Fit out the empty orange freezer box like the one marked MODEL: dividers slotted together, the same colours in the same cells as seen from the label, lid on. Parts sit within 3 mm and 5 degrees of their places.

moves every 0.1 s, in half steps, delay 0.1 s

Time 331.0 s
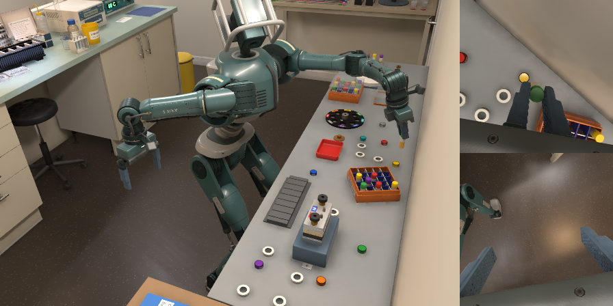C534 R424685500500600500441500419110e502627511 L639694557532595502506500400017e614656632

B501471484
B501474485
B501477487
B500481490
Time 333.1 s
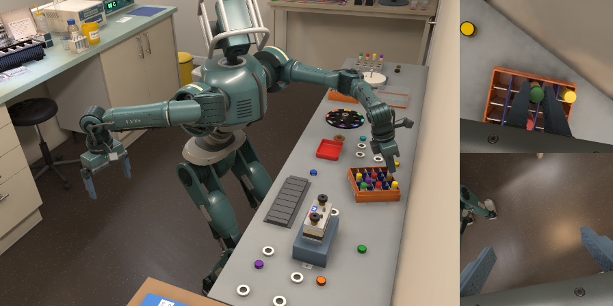C534 R404685491500600500436500423110e480627495 L623711533532595499499500400017e603665608

L500524500
L500514500
hold
hold
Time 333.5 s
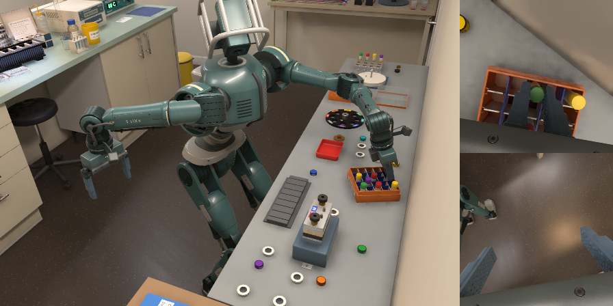C534 R404685491500600500436500423110e480627495 L623717533532595499499500400017e603668608

L500502500500500500510
L500502500500500500508
L500500500
hold
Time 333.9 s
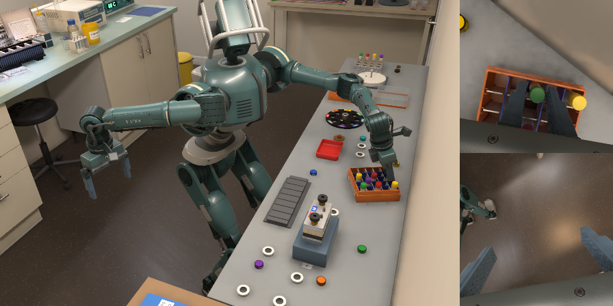C534 R404685491500600500436500423110e480627495 L623717533532595499499500400025e603669608

L500498500
L500490500
L500478500
L502462504e504472504
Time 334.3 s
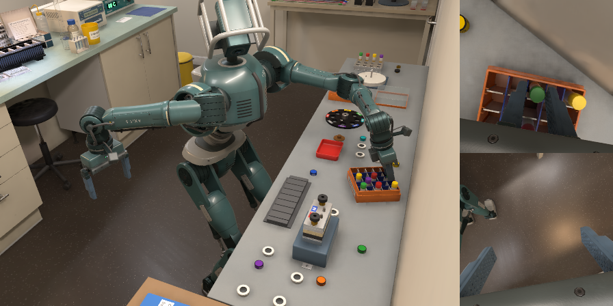C534 R404685491500600500436500423110e480627495 L623716533532595499499500400025e603668608

L503450514
L508452535
L514460555501498501503
L521478580
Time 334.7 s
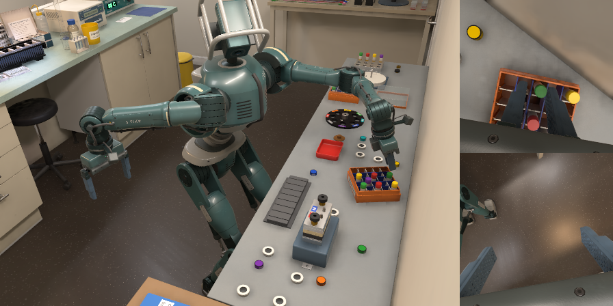C534 R404685491500600500436500423110e481628495 L624707536532595499499499400025e605663612

L524492597500498500500
L524500605
L526500607
L526502607501498501500e516500603
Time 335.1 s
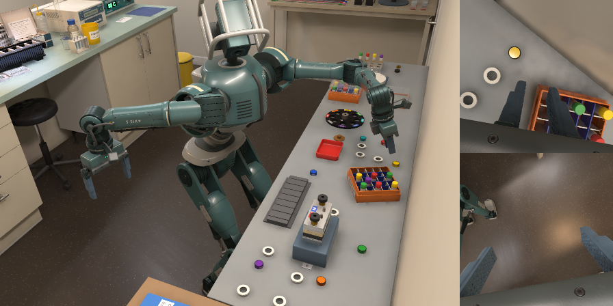C534 R404685491500600500436500423110e480628495 L629703556532595499501499400028e612663631

L527500605501496501500
L526500607
L526502607
L526500607500498500500
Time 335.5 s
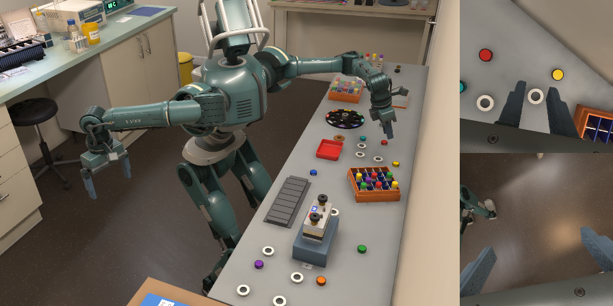C534 R404685491500600500436500423110e480627495 L635703580532595500502499400028e614664654

L527500605500496500500
L527500605
L526500607501498501500e466492592
L526500607
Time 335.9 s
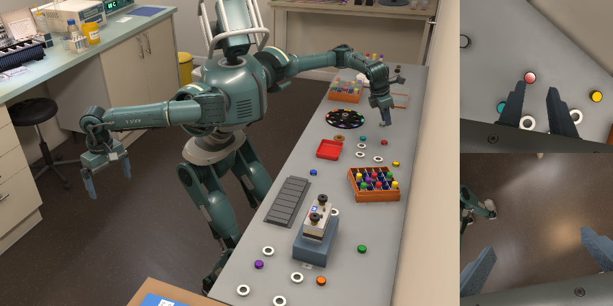C534 R404685491500600500436500423110e480627495 L641703603532595500504499400028e609665676

L526500604500498500500
L526502604
L527500605501498499500
L526498607501496499500
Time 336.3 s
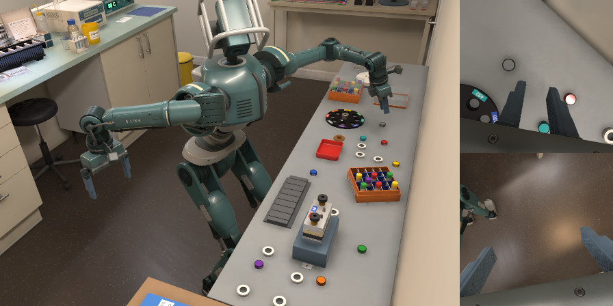C534 R404685491500600500436500423110e480627495 L647704627532595501505499400028e599663694

L526500607
L527500605
L527500605500498500500
L527500605
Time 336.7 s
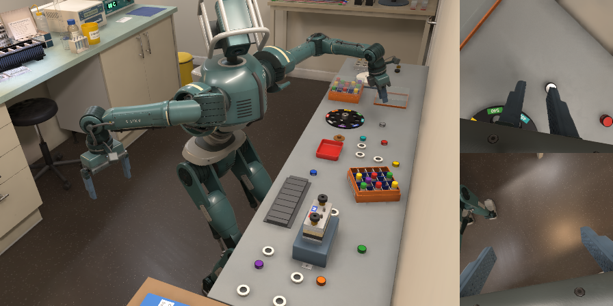C534 R404685491500600500436500423110e480627495 L652703650532595502507500400028e588662707

L526500607500498500500e463502531
L527498605500496500500
L527500605
L526500607
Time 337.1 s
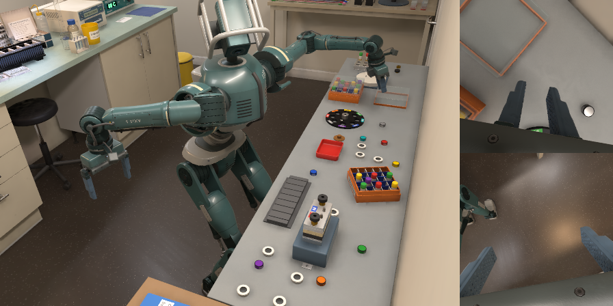C534 R404685491500600500436500423110e480627495 L658703674532595502509499400028e579662714

L527500605501498499500
L527500605
L526498604501498499500
L524498594
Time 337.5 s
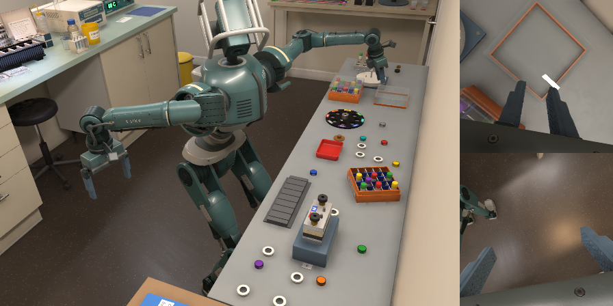C534 R404685491500600500436500423110e480627495 L664704697532595503510500400028e575661716

L521500580500498500500
L514500558
L510500534
L505500515503498500500
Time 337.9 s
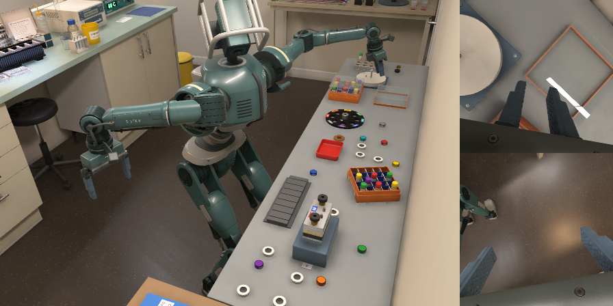C534 R404685491500600500436500423110e480627495 L668703715532595503511499401028e576661715

hold
hold
hold
B500503501
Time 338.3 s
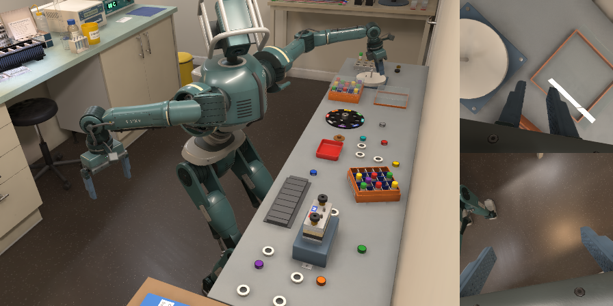C534 R404685491500600500436500423110e480627495 L669703717532595504512500401028e577661715

B500507504
B499511506
B499516509
B499520511
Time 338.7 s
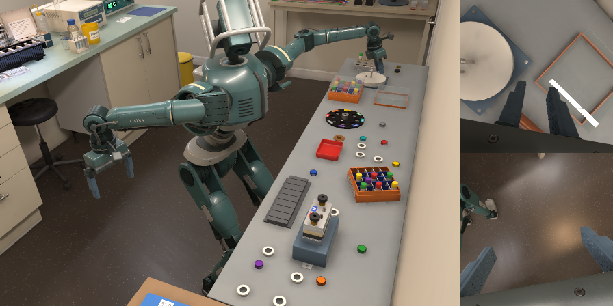C534 R407685492500600500437500423110e483627497 L670703721532595505513501401028e577661718

B499524513
B499527514
B498531516
B498533518
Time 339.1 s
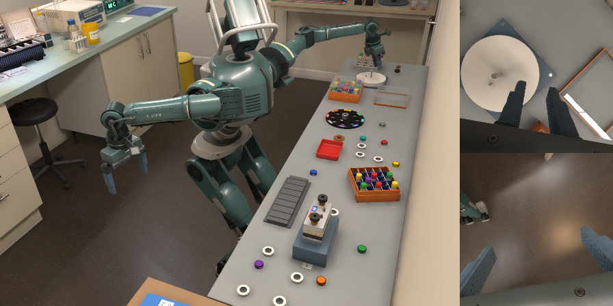C534 R418685497500600500440500420110e494627505 L671703736532595506516500401028e579661729

B498535519
B498535519
B498536520
B498537520
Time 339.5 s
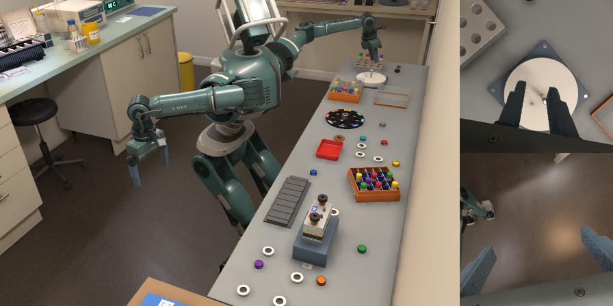C534 R434685506500600500444500417110e509627517 L673703758531595507522500402028e582661746

B498537520
B498535519
B498533518
B498531517
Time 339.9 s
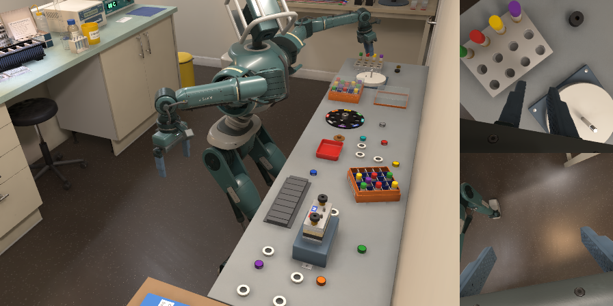C534 R450685516500600500449500414110e525627532 L674704782531595509528500404028e583661765

B499529515
B499525513
B499521512
B499518510
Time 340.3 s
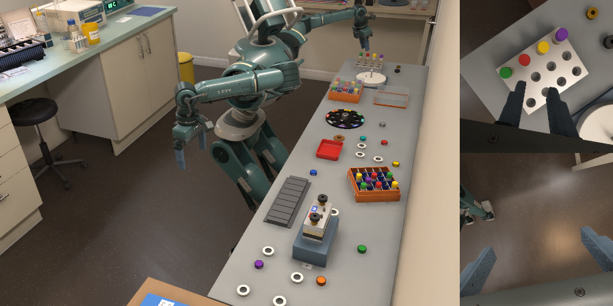C534 R463685524500600500453500412110e536627544 L673704801530595511532500405028e583661779

B499514507
B500509505
hold
hold
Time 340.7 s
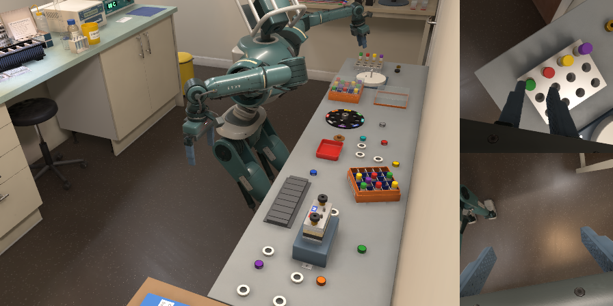C534 R468685529500600500456500410110e542627550 L672704810530595511535500406028e583661786

hold
hold
hold
hold
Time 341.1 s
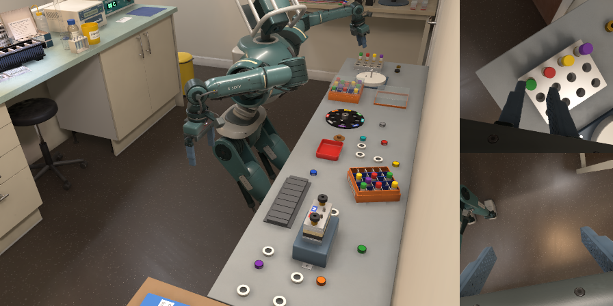C534 R469685528500600500456500410110e542627550 L672703810530595511535500406028e583661786

L500504500
L500510503
L500520506
L499530507
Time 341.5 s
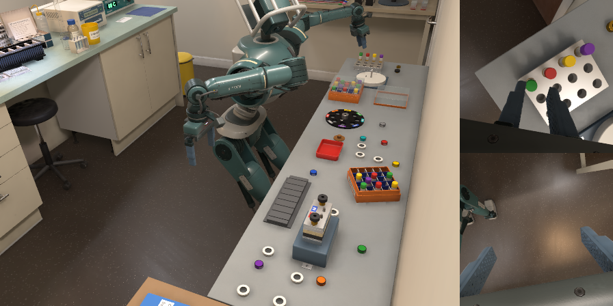C534 R469685528500600500456500410110e542627550 L672705810530595511535500406028e583661786

L499536507
L500538506
L500534503
L500528500
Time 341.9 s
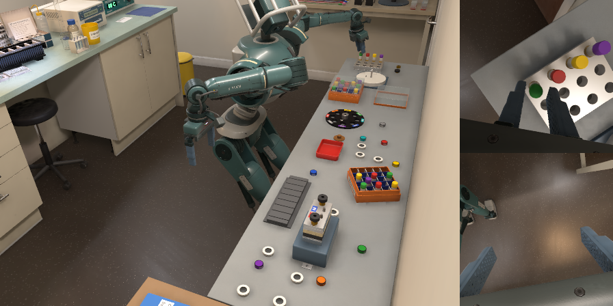C534 R469685528500600500456500410110e542627550 L672713812530595512535501406028e583661786

L500518500
L500510500
L500504500
L500502500
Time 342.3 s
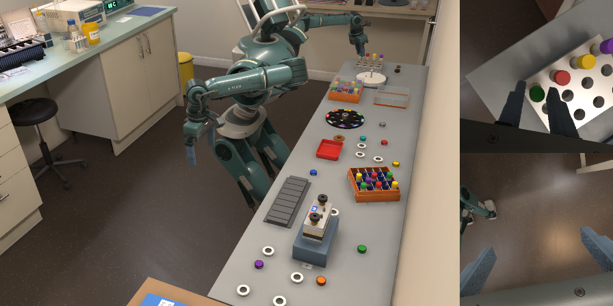C534 R469685528500600500456500410110e542627550 L672716811530595512535500406028e583661786

L500500500501500499485
hold
hold
hold
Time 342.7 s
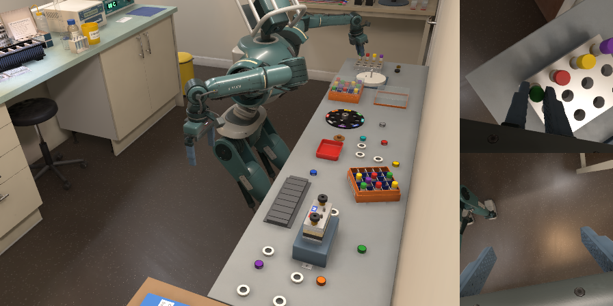C534 R469685528500600500456500410110e542627550 L672716811531594512535501406018e583661787

hold
L500492500
L500478500500500500495
L500456500
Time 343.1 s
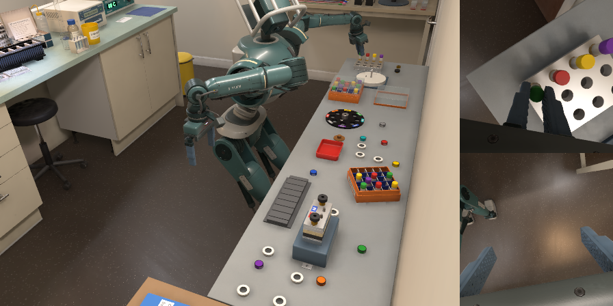C534 R469685528500600500456500410110e542627550 L672715811531594512535501406017e583661787

L500438500
L500426497
L500420492
L496430475
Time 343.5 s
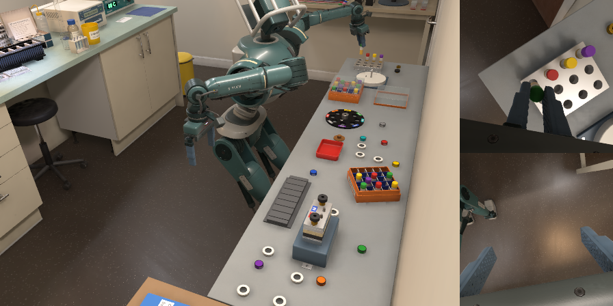C534 R469685528500600500456500410110e542627550 L672701811531594512535501406017e583660786

L494448453500502500500
L492470427
L487488406499502501500e485502505
L484498394499502501500e485506505
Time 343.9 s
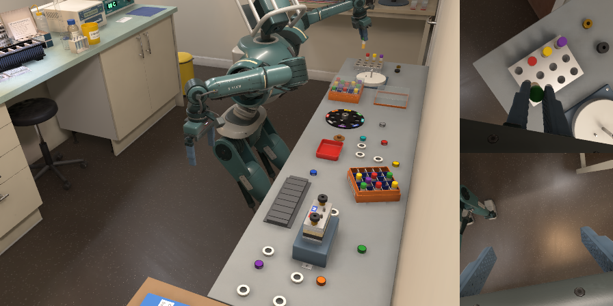C534 R469685528500600500456500410110e542627550 L671691799531594512534501406017e582660787

L485502390499504501500e496504502
L484502389e500502500
L484502389
L484502389499504501500
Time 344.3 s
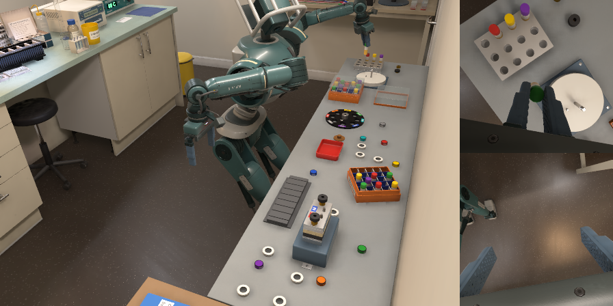C534 R469685528500600500456500410110e542627550 L667691775531594511532501405017e580660787

L485504387
L485502390500504500500
L485500390
L484500389499502501500
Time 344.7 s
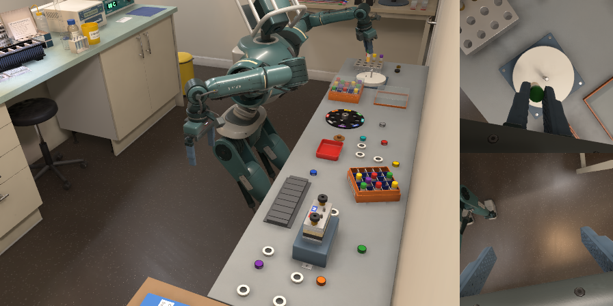C534 R469685528500600500456500410110e542627550 L664691750531594511530501405017e586660785

L485502390499504501500
L485502390
L485500390500502500500
L487500391500502500500e572506450
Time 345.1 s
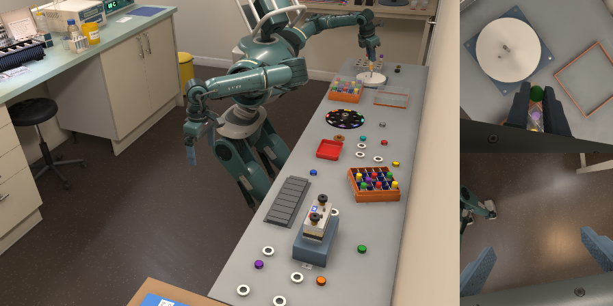C534 R469685528500600500456500410110e542627550 L661691726531595510528501404017e599662779

Re500498500 L487500391500504500500e572500444
L485500390
L485500390500502500500
L485500390497504500500
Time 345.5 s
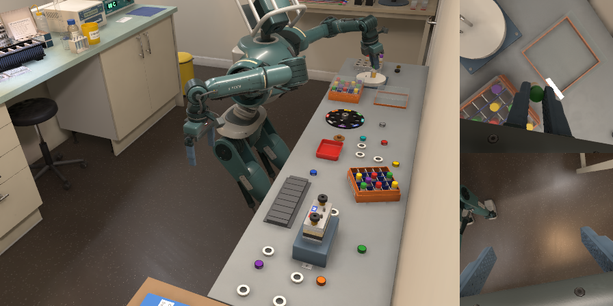C534 R469685528500600500456500410110e542627550 L658691702531594510526501403017e616663766

Re500500500 L485502390e558484418
L484502389500502500500e550460415
L485500390500504500500e541452412
L485500390e533452410
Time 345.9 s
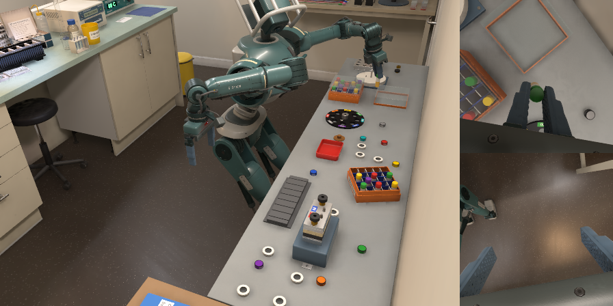C534 R469685528500600500456500410110e542627550 L654691677531595509524501403017e629659748

L484500392e527462404
L485498390500502500500e522476397
L485500390500504500500e517488395
L485502390499504499500e508492395
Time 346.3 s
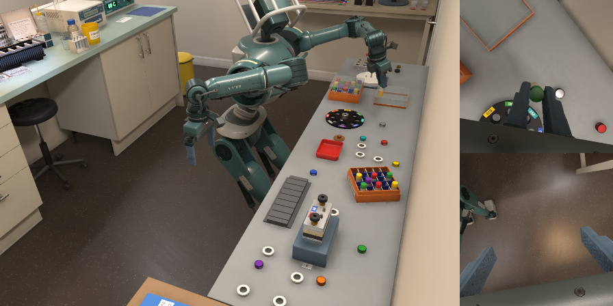C534 R469685528500600500456500410110e542627550 L651691653531595508522501403017e635651726

L487502391499504499500e500494395
L485500390e491492396
L485498390499504501500
L485500390
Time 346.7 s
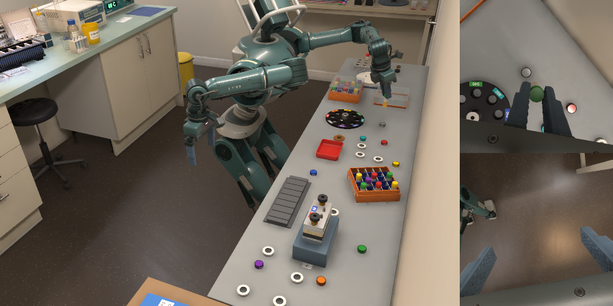C534 R469685528500600500456500410110e542627550 L648692628532595508520501402017e636649702

L484500392499504499500
L486500401
L489500415
L494500442
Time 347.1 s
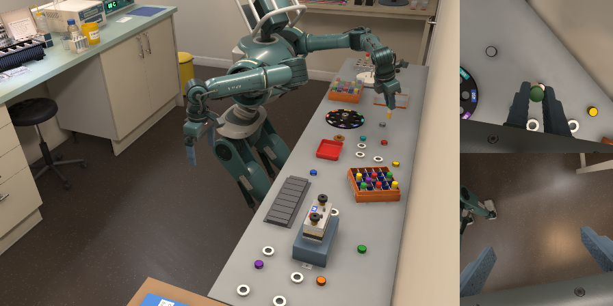C534 R469685528500600500456500410110e542627550 L644692606532595507518501402017e629649679

L498500465497502500500
L499500483
L500500494500502500500
hold
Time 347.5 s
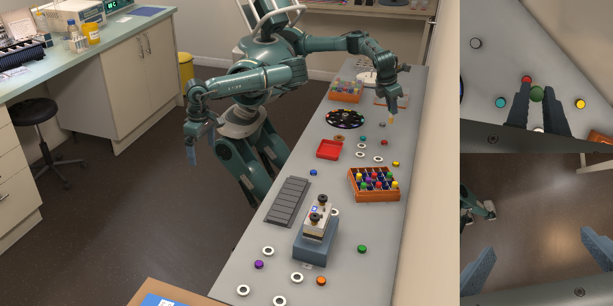C534 R469685528500600500456500410110e542627550 L644692599532595506517500402017e624649671

hold
hold
B500497498
B500492496
B500486493
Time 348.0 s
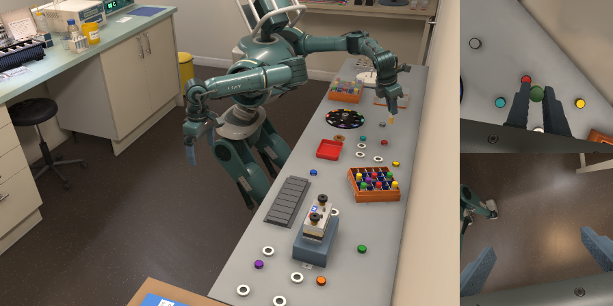C534 R468685528500600500455500411110e541627549 L643692598532595506517500401017e624649670

L499500499 B500481490
B500476487
B500472485
B500469484
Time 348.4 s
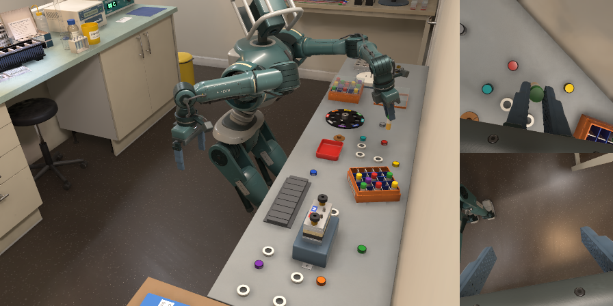C534 R459685522500600500452500412110e534627542 L637692586532595505513500401017e620649660

B500466483
B500465482
B499465481
B499465481
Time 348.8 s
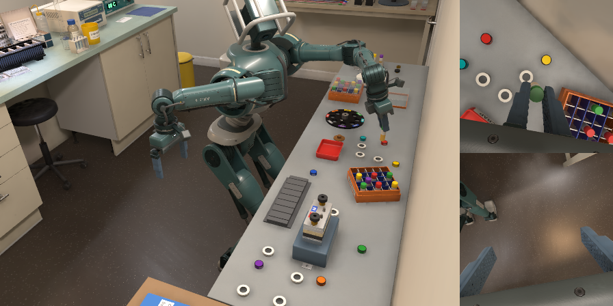C534 R444685512500600500448500415110e521627529 L625692567532595503508500400017e613649642

B500466482
B500469483
B500472485
B500476487
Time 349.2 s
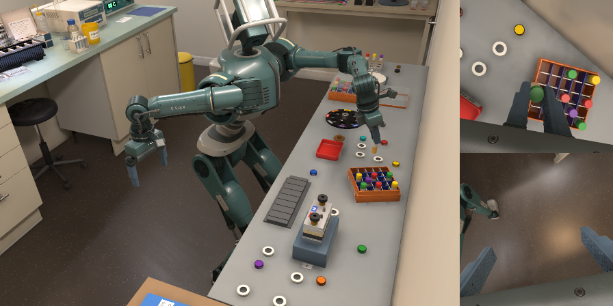C534 R429685504500600500443500418110e506627516 L613692548532595501503501400017e605649624

B500480490
B500485492
B500490495
hold
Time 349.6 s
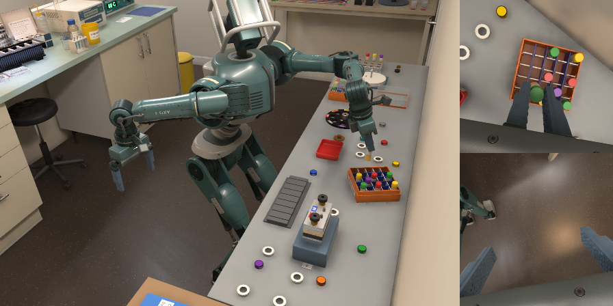C534 R421685499500600500441500419110e497627508 L605692539532595500500501400017e599649613

hold
hold
hold
hold
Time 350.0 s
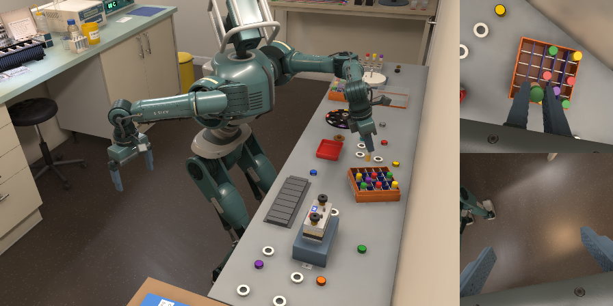C534 R421685499500600500441500419110e496627508 L605692538532595500500500400017e598649612

hold
hold
L500508500
L499516501
L500524503
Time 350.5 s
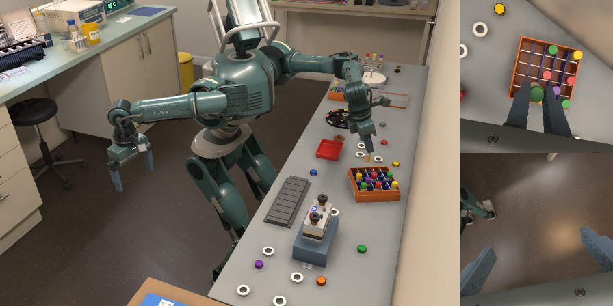C534 R420685499500600500441500420110e496627508 L605693538532595500500500400017e598650612

L500530503
L499528501
L500518500
L500508500
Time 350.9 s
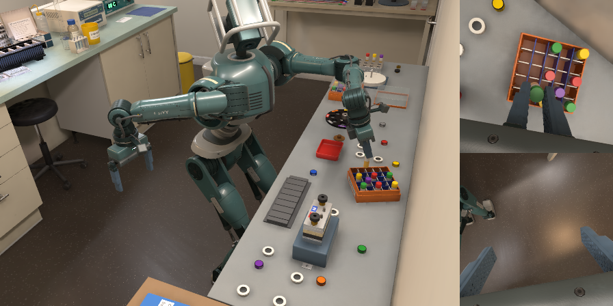C534 R420685499500600500441500419110e496627507 L605698539532595500500500400017e600653613

hold
hold
L499506501
L499514501
L499526501
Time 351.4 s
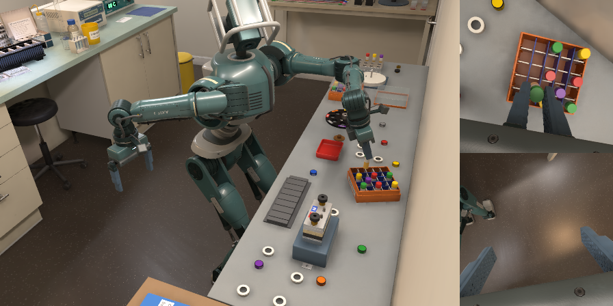C534 R420685499500600500441500419110e496627507 L605699539532595500500500400017e600654613

L499536501499500501500
L499548501
L500554500
L500548500
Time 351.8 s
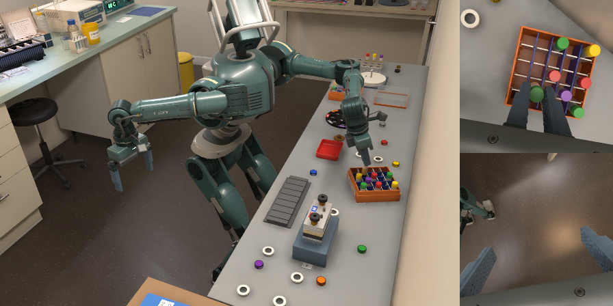C534 R420685499500600500441500419110e496627507 L605707539532595500500500400017e601658613

L500538500499502499500e503514503
L499526501e503508503
L500514500500500500500e500506500
Le499502499
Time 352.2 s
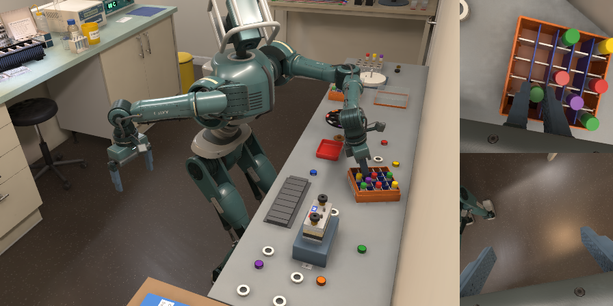C534 R420685499500600500441500419110e496627507 L604716539532595499499499400017e601662614

L500502500
hold
hold
L500502500500500500510
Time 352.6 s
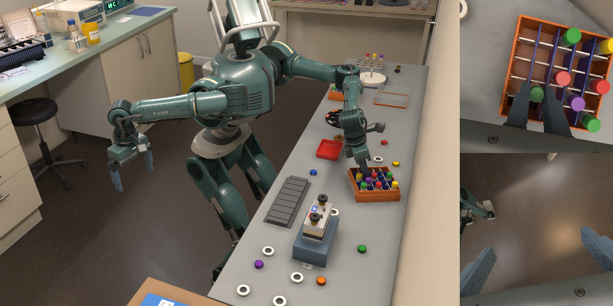C534 R420685499500600500441500420110e496627507 L605716539532595499499500400017e601662613

L500502500500500500509
hold
hold
L500494500
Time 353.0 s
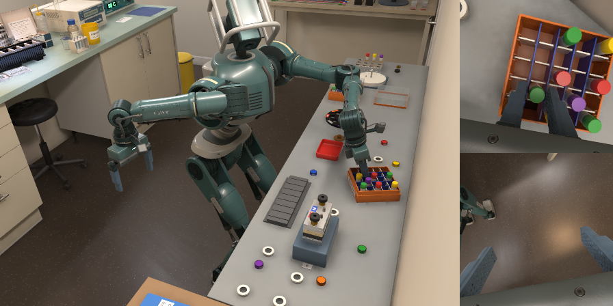C534 R420685499500600500441500420110e496627508 L605717539532595499499500400026e601662613

L500486500
L502472504
L505460510
L512456525
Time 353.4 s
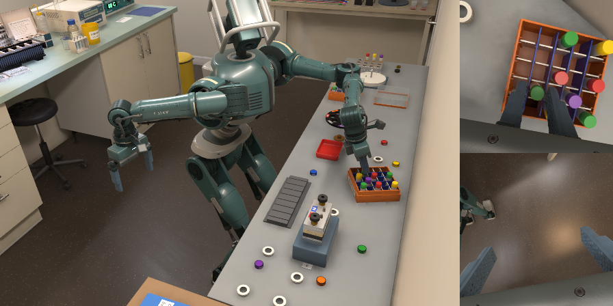C534 R420685499500600500441500419110e496627508 L605712540532595499499499400026e602661614

L520462546500498500500
L530476567500498500503e543482565
L538490585501498501500
L543498595
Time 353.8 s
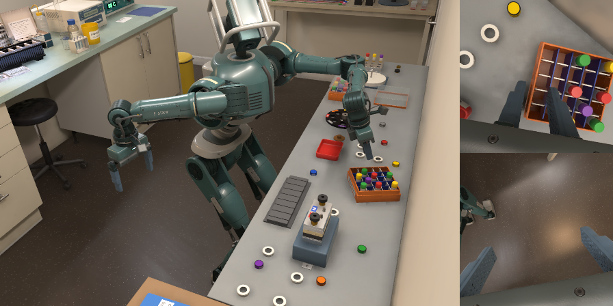C534 R420685499500600500441500419110e496627508 L610705551532595499500499400029e608656623

L541500596501496501500
L541500596
L541500596500498500500e527498600
L543502598500498500500e520496604
